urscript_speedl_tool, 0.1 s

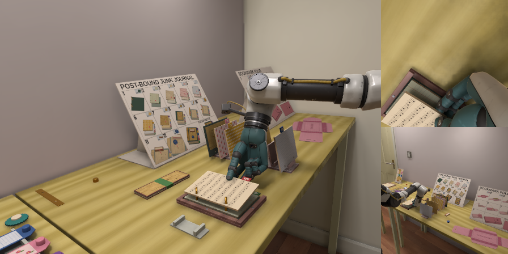R 80 272 560, -58 35 -73, 25 94 25, 0, tips 15 41 124, 24 53 126, 6 54 125, -10 43 55, -22 42 50. Base. Camera 1092, -1 25 97, 100 5 0

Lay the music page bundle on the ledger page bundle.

speedl(in_tool([0.000, 0.000, 0.000, -0.12, 0.02, -0.03]), a=5)
rq_move(255)
set_thumb([-0.030, -0.210, 0.130])
set_index([0.030, 0.120, 0.070])
set_middle([0.010, 0.110, 0.070])
set_ring([0.000, 0.000, 0.000])
set_little([0.000, 0.000, 0.000])
set_base([0.000, 0.000, 0.00])
